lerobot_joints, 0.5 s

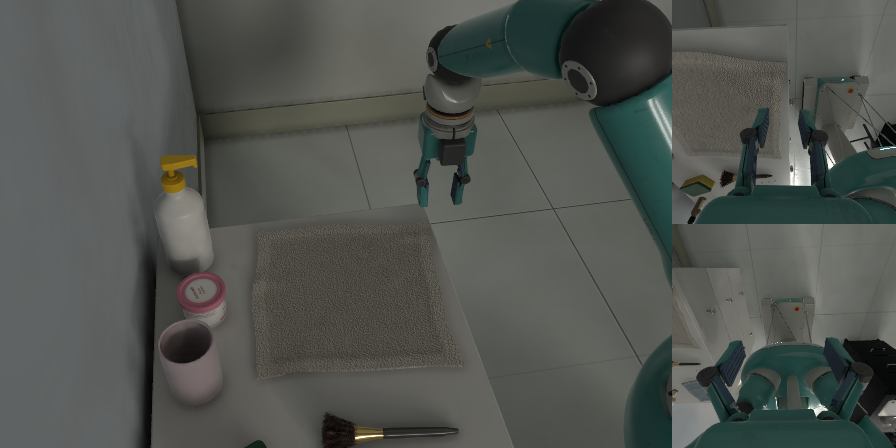R joints -40 32 73 -15 88 42, 439 25 1087, 0 0 -100, 0 -100 0, 96. L joints 22 20 100 -23 55 -14, 441 407 898, -1 -1 -100, -8 -100 1, 38. Torso joints 485. Camera -291 675 1584, 71 -11 -70, -16 -99 -1
{"right_j1.pos": -40.1, "right_j2.pos": 32.3, "right_j3.pos": 73.3, "right_j4.pos": -15.2, "right_j5.pos": 87.6, "right_j6.pos": 42.4, "right_grip.pos": 100, "left_j1.pos": 22.1, "left_j2.pos": 19.8, "left_j3.pos": 100.0, "left_j4.pos": -22.6, "left_j5.pos": 55.0, "left_j6.pos": -14.3, "left_grip.pos": 40, "t1.pos": 484.6}

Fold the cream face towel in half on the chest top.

{"right_j1.pos": -40.1, "right_j2.pos": 32.4, "right_j3.pos": 73.2, "right_j4.pos": -15.2, "right_j5.pos": 87.7, "right_j6.pos": 42.4, "right_grip.pos": 100, "left_j1.pos": 22.7, "left_j2.pos": 24.4, "left_j3.pos": 96.8, "left_j4.pos": -23.1, "left_j5.pos": 53.0, "left_j6.pos": -14.8, "left_grip.pos": 40, "t1.pos": 484.6}
